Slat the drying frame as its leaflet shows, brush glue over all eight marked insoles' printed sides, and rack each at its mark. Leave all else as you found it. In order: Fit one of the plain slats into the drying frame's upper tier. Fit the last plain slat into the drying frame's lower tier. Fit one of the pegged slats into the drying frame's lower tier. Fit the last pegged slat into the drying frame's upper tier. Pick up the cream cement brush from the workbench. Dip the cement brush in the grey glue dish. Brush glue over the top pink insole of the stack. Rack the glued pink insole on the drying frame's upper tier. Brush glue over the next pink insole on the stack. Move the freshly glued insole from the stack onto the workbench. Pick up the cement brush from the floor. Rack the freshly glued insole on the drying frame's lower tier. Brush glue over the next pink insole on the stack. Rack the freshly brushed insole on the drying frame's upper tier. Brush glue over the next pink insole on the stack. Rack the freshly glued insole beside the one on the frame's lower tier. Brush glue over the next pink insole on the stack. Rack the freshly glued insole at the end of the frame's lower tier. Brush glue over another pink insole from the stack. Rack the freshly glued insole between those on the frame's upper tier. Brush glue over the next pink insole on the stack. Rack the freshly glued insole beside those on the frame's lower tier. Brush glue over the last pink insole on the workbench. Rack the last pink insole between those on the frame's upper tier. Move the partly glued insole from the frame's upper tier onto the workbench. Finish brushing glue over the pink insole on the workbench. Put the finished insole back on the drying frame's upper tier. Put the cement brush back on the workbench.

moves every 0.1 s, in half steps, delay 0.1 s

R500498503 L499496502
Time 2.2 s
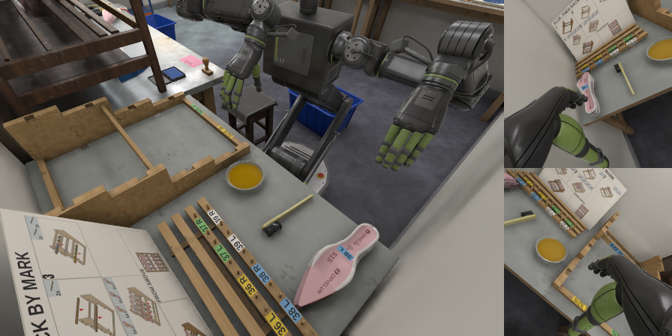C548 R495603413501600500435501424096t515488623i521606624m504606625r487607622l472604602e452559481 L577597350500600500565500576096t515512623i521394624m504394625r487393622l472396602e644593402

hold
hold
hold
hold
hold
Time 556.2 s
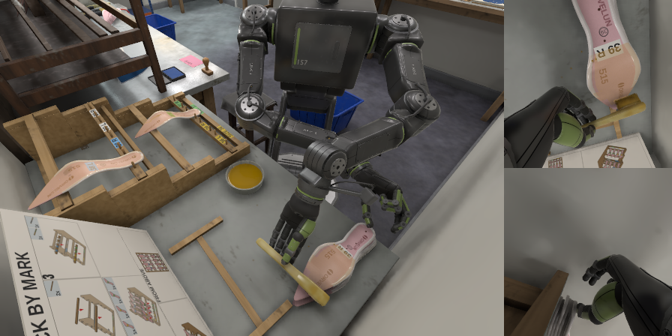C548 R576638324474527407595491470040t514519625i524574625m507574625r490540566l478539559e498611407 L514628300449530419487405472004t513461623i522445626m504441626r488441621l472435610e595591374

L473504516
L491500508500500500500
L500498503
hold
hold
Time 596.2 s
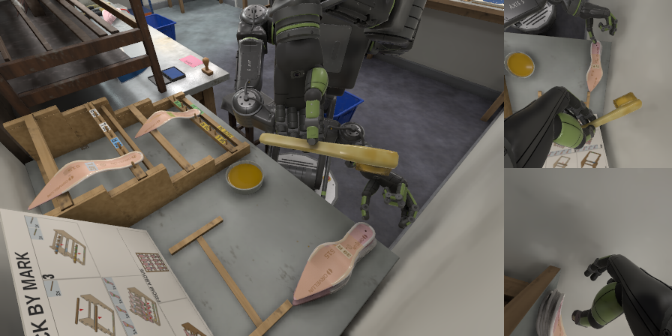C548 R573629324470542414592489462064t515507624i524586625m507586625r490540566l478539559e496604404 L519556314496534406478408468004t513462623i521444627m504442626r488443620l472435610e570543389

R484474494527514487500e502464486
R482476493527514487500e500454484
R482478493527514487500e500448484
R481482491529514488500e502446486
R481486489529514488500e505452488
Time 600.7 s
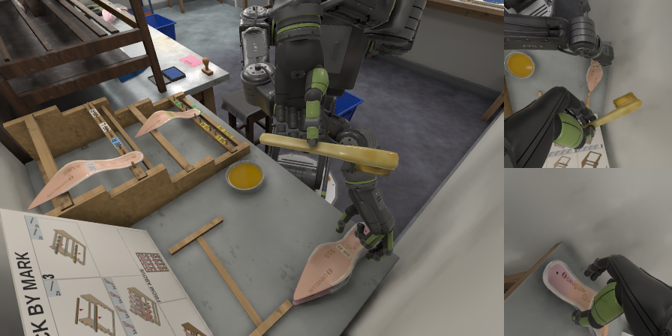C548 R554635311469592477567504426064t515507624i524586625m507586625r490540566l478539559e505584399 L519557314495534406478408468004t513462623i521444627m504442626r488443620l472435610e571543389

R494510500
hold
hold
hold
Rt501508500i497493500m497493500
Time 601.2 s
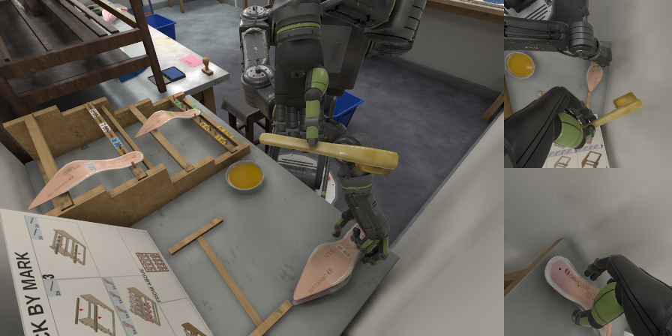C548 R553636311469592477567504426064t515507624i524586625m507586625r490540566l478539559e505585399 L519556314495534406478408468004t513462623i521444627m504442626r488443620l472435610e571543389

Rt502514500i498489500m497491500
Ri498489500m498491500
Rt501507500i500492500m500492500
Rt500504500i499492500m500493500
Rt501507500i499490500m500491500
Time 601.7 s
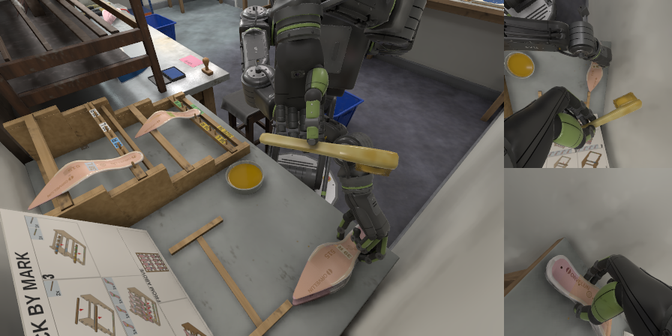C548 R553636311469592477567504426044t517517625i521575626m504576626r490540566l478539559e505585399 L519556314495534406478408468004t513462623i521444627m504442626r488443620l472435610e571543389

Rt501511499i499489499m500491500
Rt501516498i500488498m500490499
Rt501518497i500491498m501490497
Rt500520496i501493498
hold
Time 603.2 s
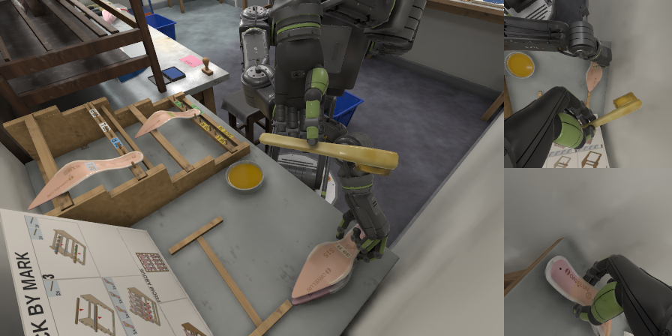C548 R553636311469592477567504426042t517516625i522573626m505573626r490540566l478539559e505585399 L519556314495534406478408468004t513462623i521444627m504442626r488443620l472435610e571543389

hold
hold
hold
hold
hold
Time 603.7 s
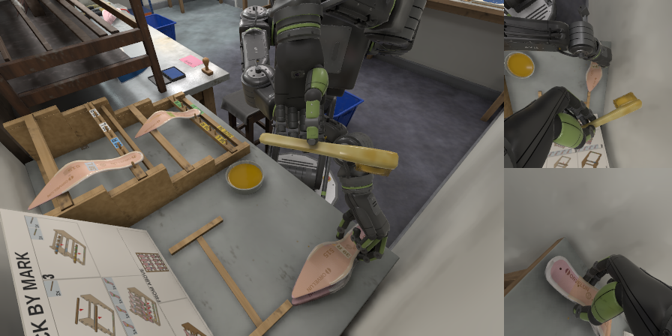C548 R553636311469592477567504426042t517516625i522573626m505573626r490540566l478539559e505585399 L519556314495534406478408468004t513462623i521444627m504442626r488443620l472435610e571543389

hold
hold
hold
hold
hold
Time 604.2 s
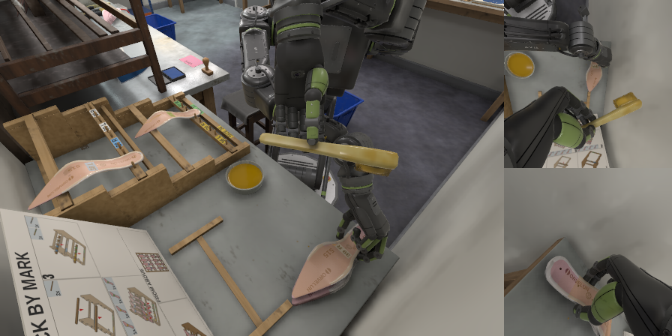C548 R553636311469592477567504426042t517516625i522573626m505573626r490540566l478539559e505585399 L519556314495534406478408468004t513462623i521444627m504442626r488443620l472435610e571543389

hold
hold
hold
hold
R500486503
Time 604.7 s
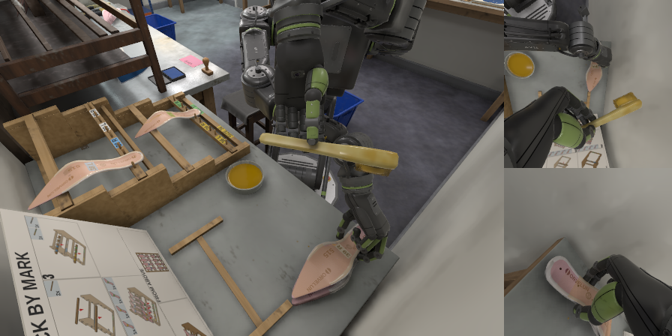C548 R553636311469592477567504426042t517516625i522573626m505573626r490540566l478539559e505585399 L519556314495534406478408468004t513462623i521444627m504442626r488443620l472435610e571543389

R499474504
R484462512500494500500
R466458524500484500500
R446470535498476499500e407494509
R432490544497468500500e388502522
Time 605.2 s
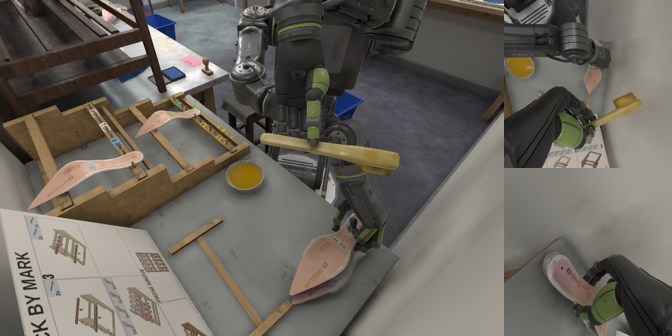C548 R547628315472592473575503434042t517516625i522573626m505573626r490540566l478539559e491582399 L519556314495534406478408468004t513462623i521444627m504442626r488443620l472435610e571543389

R428504549497466500500 L501502508502502501500
R428510549497466500500 L505506515505508504500
R430512547497466500500 L513510525509516508500e563496467
R431518546497464500500 L519520533513522509500e578496465
R428522546497464500500 L522524538516526512500e583504466
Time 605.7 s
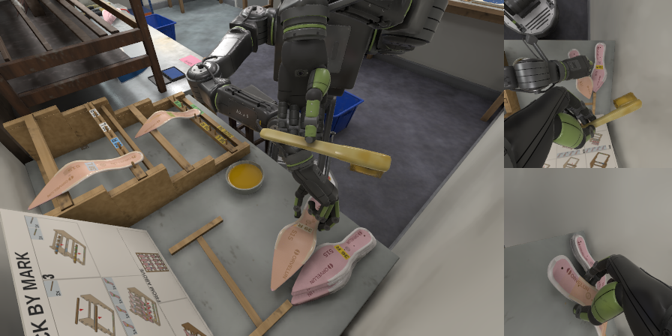C548 R527631327483591462592502461042t517516625i522573626m505573626r490540566l478539559e464587409 L520560318483539409479409465004t513462623i521444627m504442626r488443620l472435610e583542383

R432526544498468499500 L520526541518528513500
R447534533498476499500 L518528543518530513500
R466542521500484500500 L518528543518530513500
R485536511500492500500 L520528541518530513500
R497524503 L520528538518530513500
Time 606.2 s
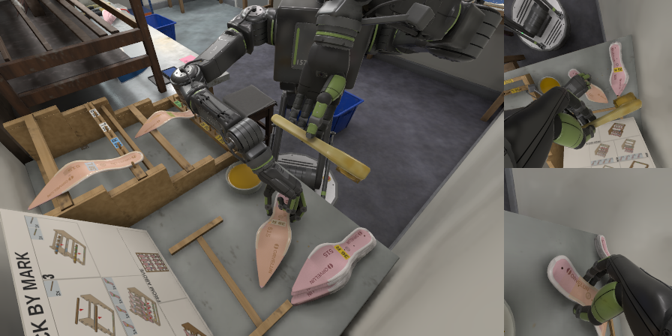C548 R515641335491591459598500480042t517516625i522573626m505573626r490540566l478539559e454594418 L524568330455549425478413456004t513462623i521444627m504442626r488443620l472435610e604548376

R502512501502500501500 L520528538518530513500
L518528540518530513500
L515528540518530513500
L514528539518530513500
L517530539516530512500
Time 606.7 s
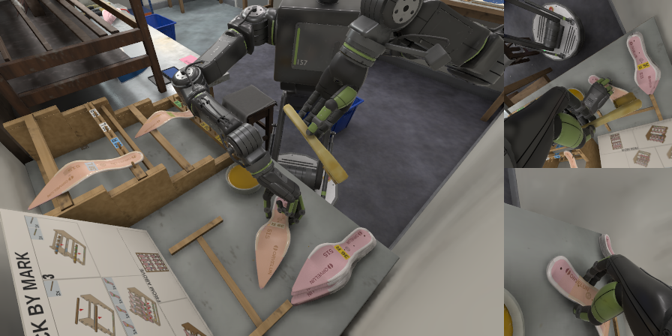C548 R515643335491591459598501480042t517516625i522573626m505573626r490540566l478539559e454595418 L527577341431552450475418448004t513462623i521444627m504442626r488443620l472435610e617559373

L517532539515530513500
L515536540514530515500
L514540542514530515500
L513544543512530516500
L513548543510530516500
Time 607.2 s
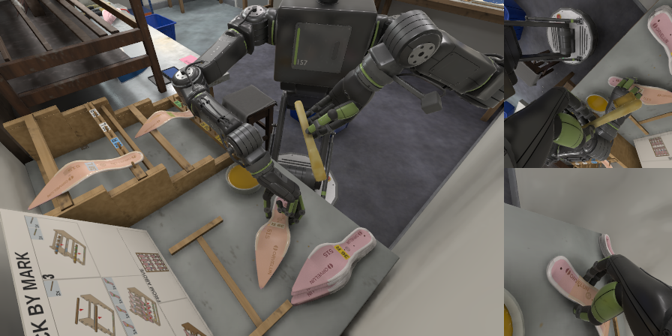C548 R515643335491591459598501480042t517516625i522573626m505573626r490540566l478539559e454595418 L530588353414546479471421446004t513462623i521444627m504442626r488443620l472435610e628573373

L513554546505530518500
L512560547501530520500
L510566549500530521500
L509570548499528523500
L507576546496526523500
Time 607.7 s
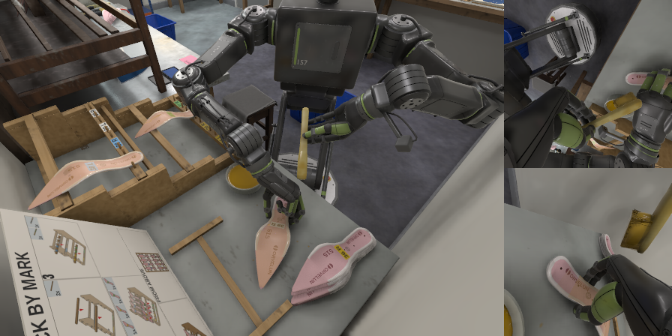C548 R515643335491591459598501480042t517516625i522573626m505573626r490540566l478539559e454595418 L533605367404529506472417452004t513462623i521444627m504442626r488443620l472435610e638591378

L506576539496524520500
L500566518498516511500
L496552499
L494528495499502502500
hold
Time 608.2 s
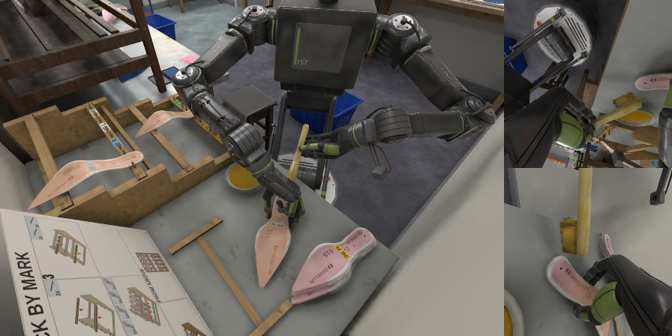C548 R515643334491591459598501480042t517516625i522573626m505573626r490540566l478539559e454595418 L532621371403519518475413457004t513462623i521444627m504442626r488443620l472435610e641602382

hold
hold
hold
hold
hold
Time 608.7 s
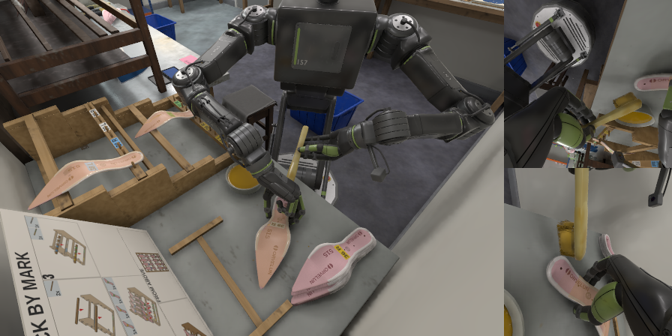C548 R515643335491591459598501480042t517516625i522573626m505573626r490540566l478539559e454595418 L532621371403519518475413458004t513462623i521444627m504442626r488443620l472435610e641602382

hold
hold
hold
hold
hold
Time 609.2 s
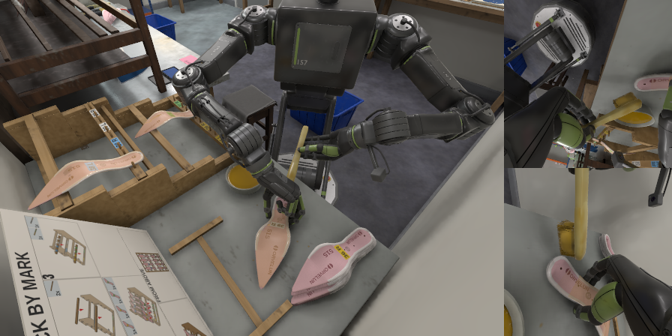C548 R515643335491591459598501480042t517516625i522573626m505573626r490540566l478539559e454595418 L532621371403519518475413458004t513462623i521444627m504442626r488443620l472435610e641602382

hold
L498498499
L497502482503500500500
L493506462504500498500
L486510443505500497500
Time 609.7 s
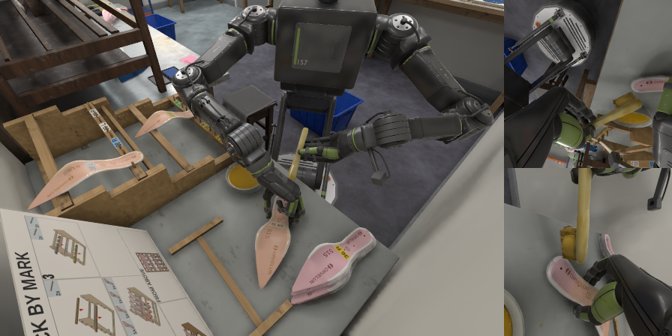C548 R515643335491591459598501480042t517516625i522573626m505573626r490540566l478539559e454595418 L532622367404519518475414456004t513462623i521444627m504442626r488443620l472435610e638602381

L483514432504500495500
L486510440503500497500
L489508461
L495514490
L504522517
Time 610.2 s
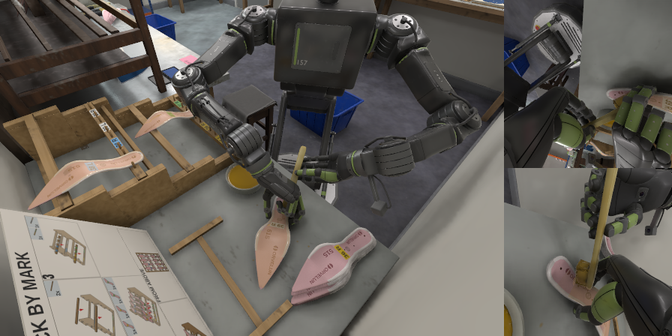C548 R515643334491591459598501480042t517516625i522573626m505573626r490540566l478539559e454595418 L528626354404521519472416454004t513462623i521444627m504442626r488443621l472435610e629602378

L513518540
L518510555
L520502560
L518498553
L505494518
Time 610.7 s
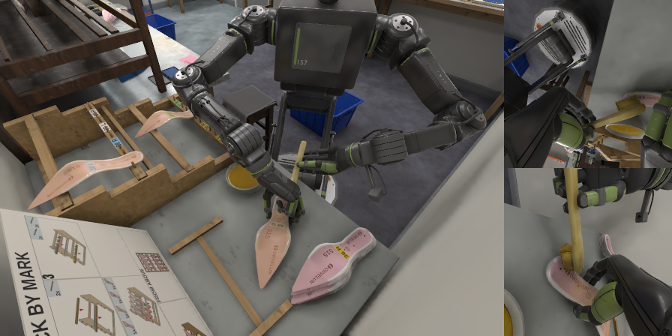C548 R515643335491591459598501480042t517516625i522573626m505573626r490540566l478539559e454595418 L533628367404521518473415454003t512462623i521445627m504442626r488441621l472435610e638604382

L493492478
L477482438500500500500
L472476420
L484492454
L500514503
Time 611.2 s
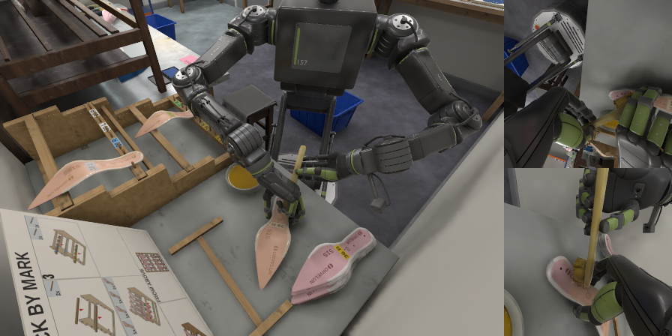C548 R515643334491591459598501480042t517516625i522573626m505573626r490540566l478539559e454595418 L528626354404521519473416454003t512462623i521444627m504442626r488443621l472435610e629602378

L514518542
L521510558
L520502560
L515498553e532498512
L505496518
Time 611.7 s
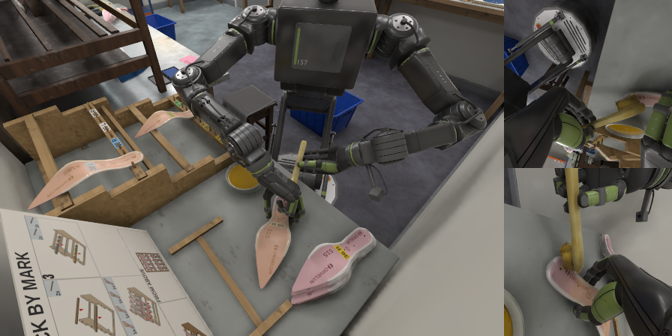C548 R515643335491591459598501480042t517516625i522573626m505573626r490540566l478539559e454595418 L533628367404521518473415454003t512462623i521445627m504442626r488442621l472435610e639604382

L493492478
L477482438
L472474417
L482480445
L493490483
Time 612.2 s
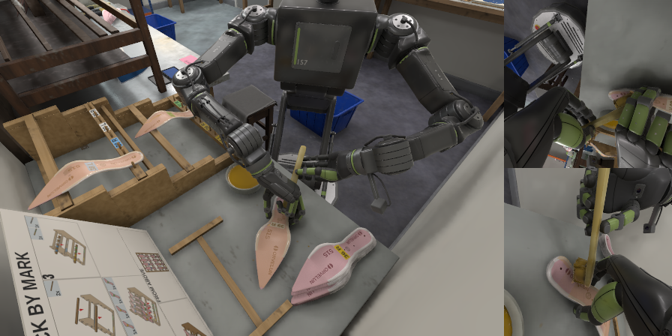C548 R515643334491591459598501480042t517516625i522573626m505573626r490540566l478539559e454595418 L528625353404521519472416454004t512462623i521444627m504442626r488443621l472435610e629601377

hold
R502496504
hold
L502506507
L504518517
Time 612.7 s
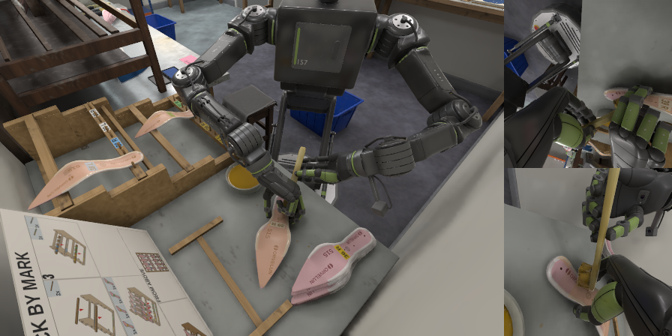C548 R515643335491591459598501480042t517516625i522573626m505573626r490540566l478539559e454595418 L528625354404521518473416454003t512462623i521444627m504442626r488443621l472435610e629601378

L509522532
L516514549
L520506560
L520500560
L511496536
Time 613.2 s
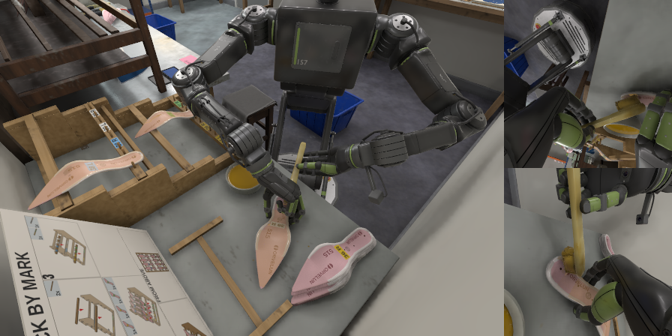C548 R515643335491591459598501480042t517516625i522573626m505573626r490540566l478539559e454595418 L532628366404521518473415454003t512462623i521445627m504442626r488441621l472435610e638604382

L500494497
L486488456
L475476422
L476480434
L490504481
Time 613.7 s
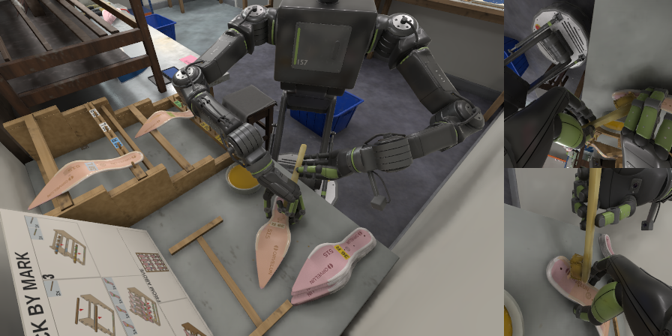C548 R515643334491591459598501480042t517516625i522573626m505573626r490540566l478539559e454595418 L529625354404521518473416454003t512462623i521444627m504442626r488443621l472435610e630601378

L507518525
L518514550
L520506560
L520500560501500498500
L512498537
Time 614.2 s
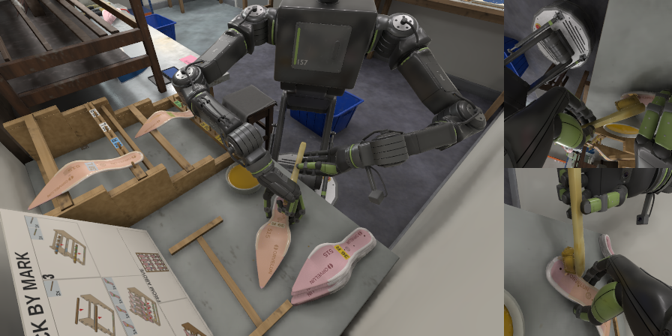C548 R515643335491591459598501480042t517516625i522573626m505573626r490540566l478539559e454595418 L532628366404521518473415454003t512462623i521445627m504442626r488442621l472435610e638604382

L498496499
L484488457
L473476421
L477482432
L493504481
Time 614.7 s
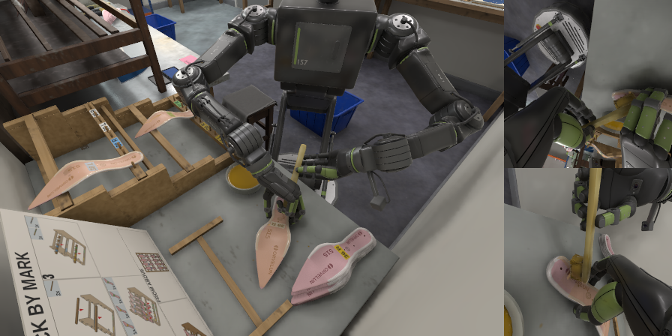C548 R515643334491591459598501480042t517516625i522573626m505573626r490540566l478539559e454595418 L529625355404521519472416453003t512462623i521444627m504442626r488443621l472435610e629601378

L507518525
L518514550
L520506560
L520500560
L514498544
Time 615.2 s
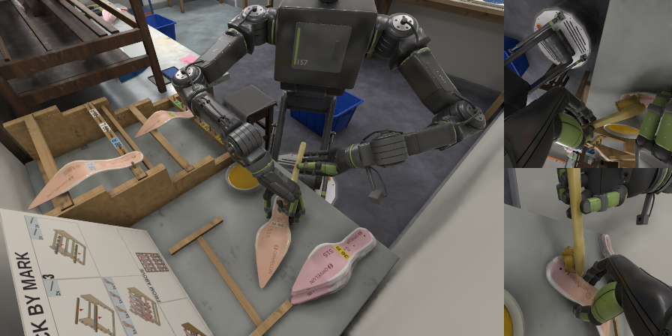C548 R515643335491591459598501480042t517516625i522573626m505573626r490540566l478539559e454595418 L532628366404521518473416454003t512462623i521445627m504442626r488441621l472435610e638604382

L506498521
L500498506
hold
hold
hold
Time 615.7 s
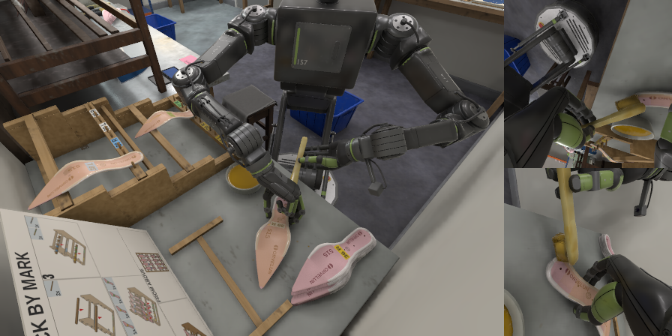C548 R515643335491591459598501480042t517516625i522573626m505573626r490540566l478539559e454595418 L533628368404521518473416454003t512462623i521445627m504442626r488441621l472435610e639604383

L500498503
hold
hold
L500490503
L500480503
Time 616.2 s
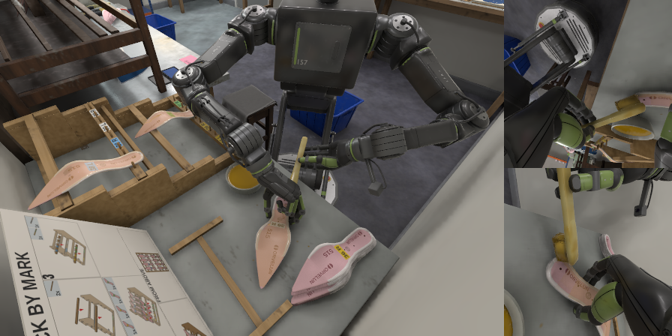C548 R515643335491591459598501480042t517516625i522573626m505573626r490540566l478539559e454595418 L533628369404521518473416454003t512462623i521445627m504442626r488442621l472435610e639604383

L496476502
L493478505
L493486505
L497494503
hold
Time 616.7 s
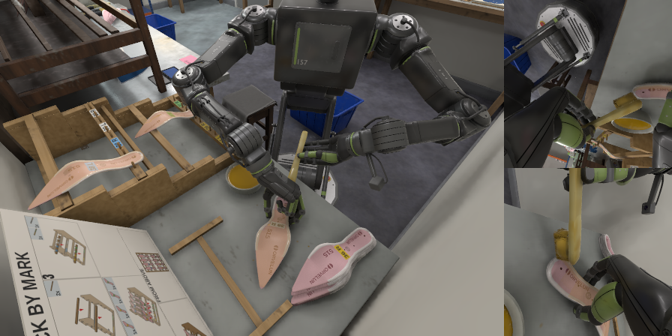C548 R515643335491591459598501480042t517516625i522573626m505573626r490540566l478539559e454595418 L532624369404521518472416454004t512462623i521444627m504442626r488443621l472435610e638603381

hold
hold
hold
hold
hold
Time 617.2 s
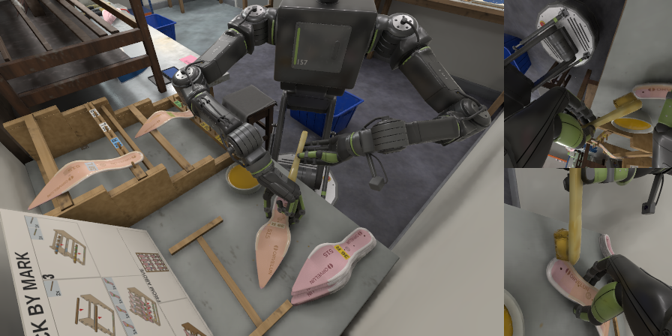C548 R515643335491591459598501480042t517516625i522573626m505573626r490540566l478539559e454595418 L532624369404521518472416454003t512462623i521444627m504442626r488443621l472435610e638603382

hold
L488496489
L474496472499498502500
L464498456
L464500447500498500500
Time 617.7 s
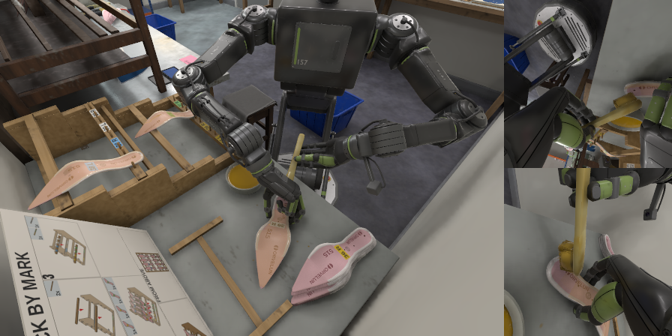C548 R515643335491591459598501480042t517516625i522573626m505573626r490540566l478539559e454595418 L527624363404521518473415454003t512461623i521444627m504442626r488443621l472435610e633602379

L473500452
L484502467
L497512492
L505522518
L514520542
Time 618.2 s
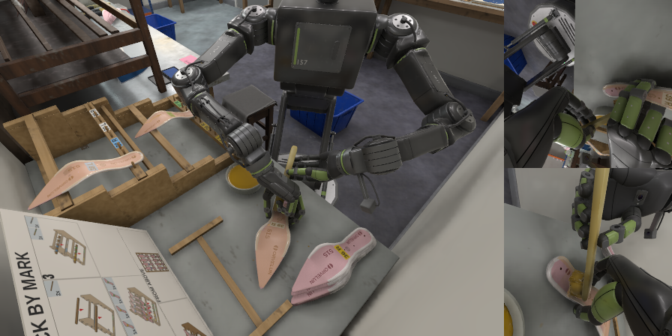C548 R515643335491591459598501480042t517516625i522573626m505573626r490540566l478539559e454595418 L524627357404521517473416453003t512462623i521445627m504442626r488442621l472435610e627603378

L519512557
L521502561
L518498553
L505496518
L493494481
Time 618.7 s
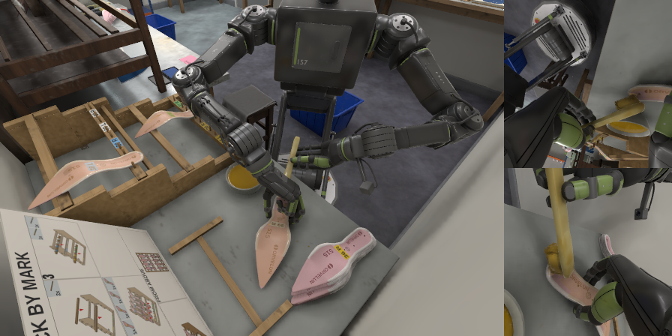C548 R516642335491591459598501480042t517516625i522573626m505573626r490540566l478539559e454595418 L528628369404521517474415454003t512462623i521445627m504442626r488442621l472435610e635605381

L486488458
L483484453
L482480450
L486484456
L493500483
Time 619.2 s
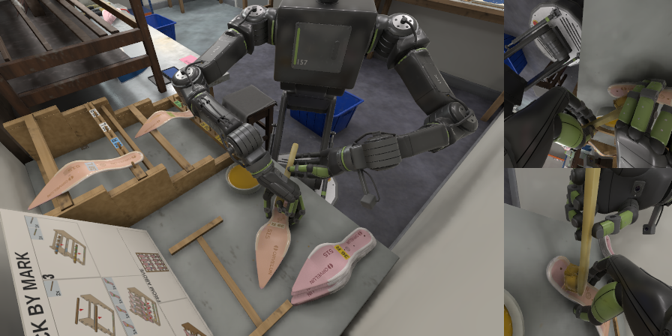C548 R515643335491591459598501480042t517516625i522573626m505573626r490540566l478539559e454595418 L524625356404521517473416453003t512461623i521444627m504442626r488443621l472435610e626602377

L504518514
L513520540
L519512557e539506513
L521502561
L518498555
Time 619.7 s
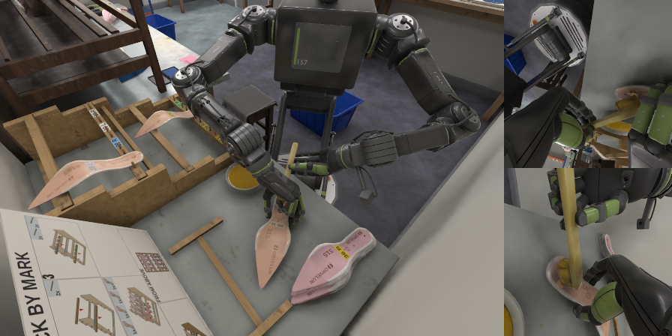C548 R515643335491591459598501480042t517516625i522573626m505573626r490540566l478539559e454595418 L527628366404521517474415454003t512462623i521445627m504442626r488441621l472435610e634604380

L505496518
L493494481
L486488458
L484484451
L482480450
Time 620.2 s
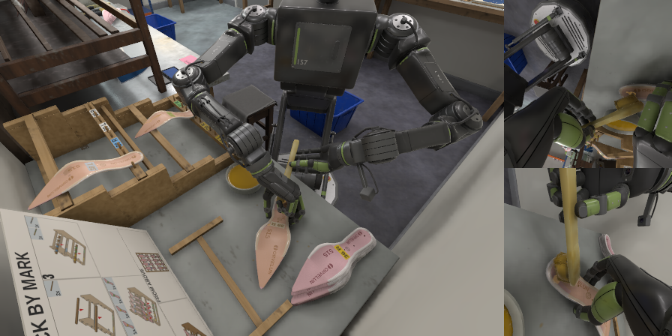C548 R515643335491591459598501480042t517516625i522573626m505573626r490540566l478539559e454595418 L525627361404521517473416453003t512461623i521444627m504442626r488443621l472435610e631603379

L486482456
L495502482
L502518510
L505516515
hold
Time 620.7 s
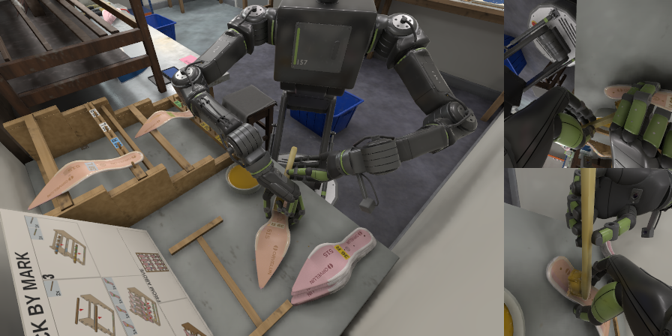C548 R515643335491591459598501480042t517516625i522573626m505573626r490540566l478539559e454595418 L524627357404521517473416454003t512462623i521445627m504442626r488441621l472435610e628602378

L500500503
hold
hold
L509502529
L518504555
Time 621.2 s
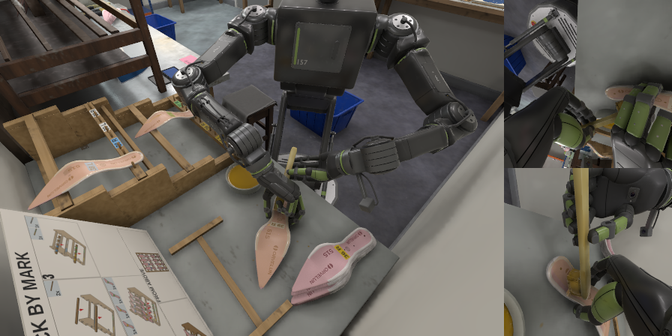C548 R515643335491591459598501480042t517516625i522573626m505573626r490540566l478539559e454595418 L524628359404521517473416454003t512462623i521445627m504442626r488441621l472435610e629603378

L520502562
L518498553
L505496518
L493492481
L486488458
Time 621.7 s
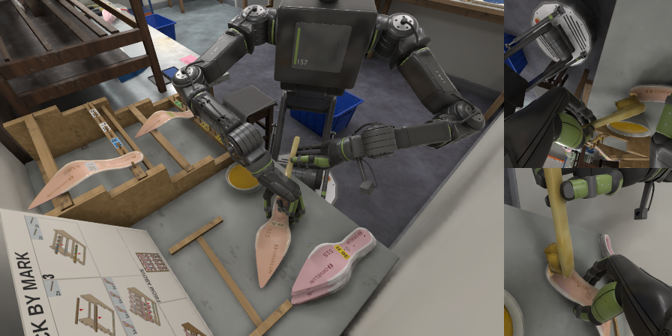C548 R515642335491591459598501480042t517516625i522573626m505573626r490540566l478539559e454595418 L527628367404521517474416453003t512462623i521445627m504442626r488442621l472435610e634604380

L484484451
L484482449
L486484456
L493500483
L502516513
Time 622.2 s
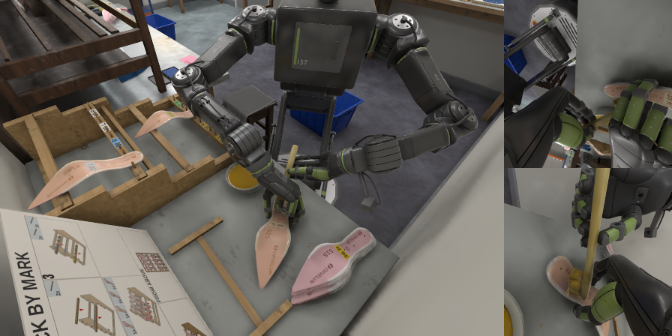C548 R515643335491591459598501480042t517516625i522573626m505573626r490540566l478539559e454595418 L523625356404521517473416453003t512462623i521444627m504442626r488443621l472435610e626601377

L513520540
L519512557
L521504564
L516498554
L505494518
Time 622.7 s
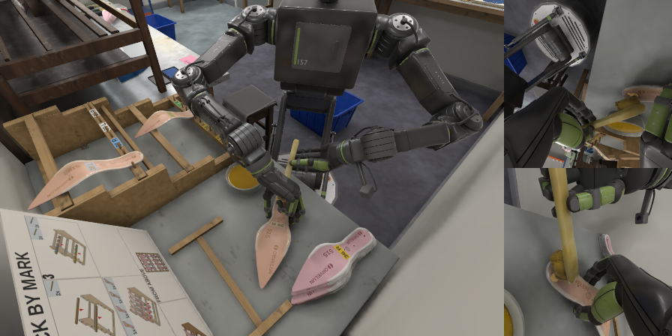C548 R515643335491591459598501480042t517516625i522573626m505573626r490540566l478539559e454595418 L528628369404521517474415454003t512462623i521445627m504442626r488441621l472435610e635605381

L494494479
L486488458
L483484453
L482482450
L486484456
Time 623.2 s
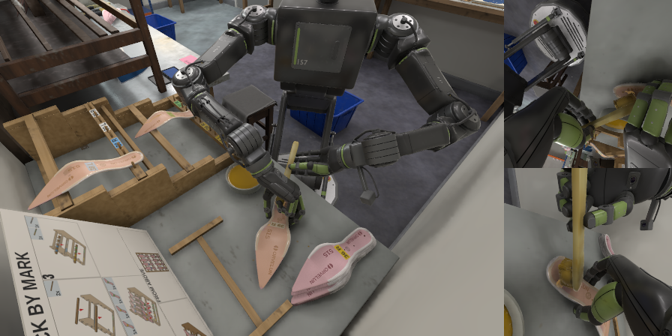C548 R515643335491591459598501480042t517516625i522573626m505573626r490540566l478539559e454595418 L524626358404521517473416453003t512461623i521444627m504442626r488443621l472435610e628602378

L495500482
L504518514
L514520542
L518510558
L520502562
